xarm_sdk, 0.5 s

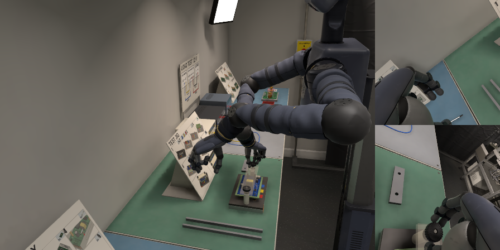R 317 -103 104, 0 0 -100, -46 -89 0, 32, tips 15 23 124, 24 71 125, 6 70 125, -10 40 66, -21 39 60. L 409 359 312, 0 0 -100, -100 0 0, 40, tips 15 -19 124, 24 -74 125, 6 -75 125, -10 -40 66, -21 -39 60. Base. Camera 170 1248 822, 30 -88 -36, -95 -30 -5
right.set_servo_cartesian([316.7, -103.4, 104.3, 179.8, 0.0, -27.4])
right.set_gripper_position(285)
right.move_thumb(15.0, 23.4, 124.0)
right.move_index(23.9, 70.7, 125.1)
right.move_middle(6.1, 70.4, 125.1)
right.move_ring(-10.1, 40.1, 66.0)
right.move_little(-21.1, 39.0, 59.5)
left.set_servo_cartesian([408.9, 359.0, 312.0, -179.9, -0.1, -90.2])
left.set_gripper_position(355)
left.move_thumb(15.2, -19.4, 124.2)
left.move_index(23.7, -74.4, 125.3)
left.move_middle(5.8, -74.6, 125.0)
left.move_ring(-10.1, -40.1, 65.8)
left.move_little(-21.2, -39.2, 59.8)
base.move(0.0, 0.0, 0.0)

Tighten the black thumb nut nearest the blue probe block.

right.set_servo_cartesian([316.9, -103.4, 104.3, 179.8, 0.0, -27.5])
right.set_gripper_position(88)
right.move_thumb(16.0, 39.1, 120.6)
right.move_index(22.9, 61.8, 123.1)
right.move_middle(6.1, 60.3, 122.3)
right.move_ring(-10.1, 40.1, 63.0)
right.move_little(-21.1, 39.0, 57.5)
left.set_servo_cartesian([409.0, 358.8, 312.0, -179.9, -0.1, -90.2])
left.set_gripper_position(356)
left.move_thumb(15.0, -19.5, 124.2)
left.move_index(23.6, -74.7, 125.3)
left.move_middle(6.1, -74.8, 124.8)
left.move_ring(-10.2, -40.2, 65.7)
left.move_little(-20.8, -39.2, 59.8)
base.move(-0.2, 0.0, 0.0)
